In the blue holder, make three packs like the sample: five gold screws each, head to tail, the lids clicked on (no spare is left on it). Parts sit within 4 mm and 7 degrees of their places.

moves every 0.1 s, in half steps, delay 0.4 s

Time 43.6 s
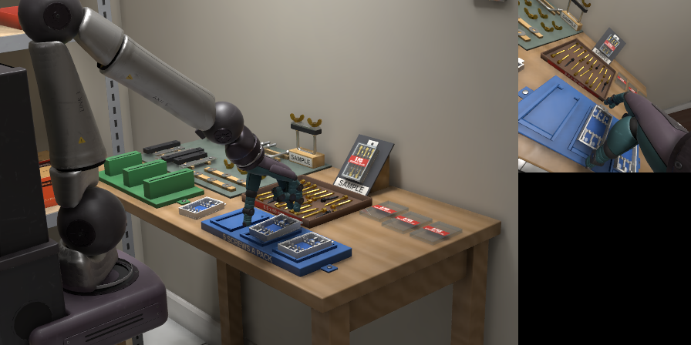C519 R500647621500600500578500563096t515488623i524605624m507606625r490541566l479539560e418541573

hold
R494504493
R490500490
R487500489
R487500489
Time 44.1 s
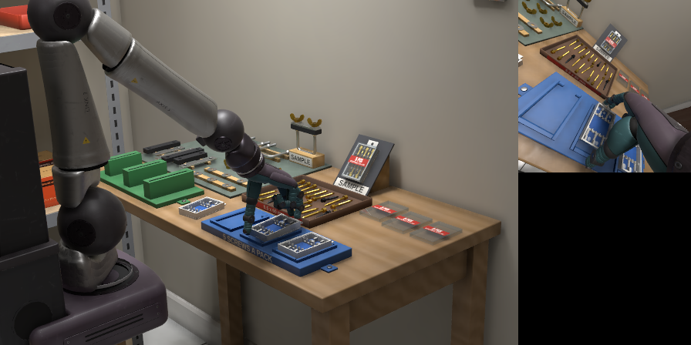C519 R500651621500600500578500562096t515488623i524605624m507606625r490541566l479539560e422541572

R488500491
R490502490
R492502492
R494504493
hold
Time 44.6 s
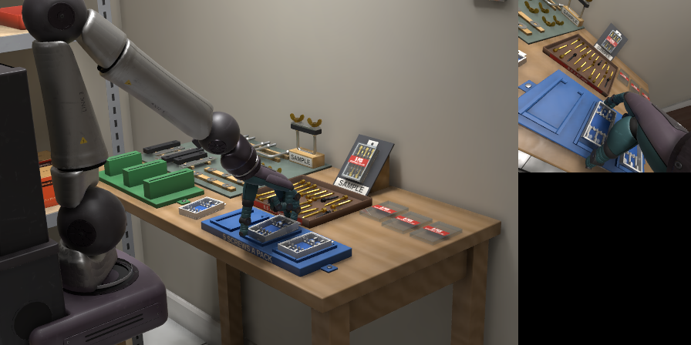C519 R498652619500600500578500562096t515488623i524605624m507606625r490541566l479539560e419541572

R500502498
R502500501
R505496503
R507488504
R507478503
